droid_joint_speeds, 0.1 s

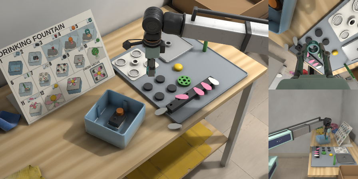R joints 48 96 185 186 0 -96 -10, 601 -616 144, -1 0 -100, -61 -79 0, 34. Torso joints 596. Base. Camera 1320 125 1109, -45 -52 -72, -76 65 0

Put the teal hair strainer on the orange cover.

[-0.19, 0.06, 0.074, 0.074, 0.06, -0.06, -0.09, 0.75, 0.000, 0.000, 0.000, 0.00]
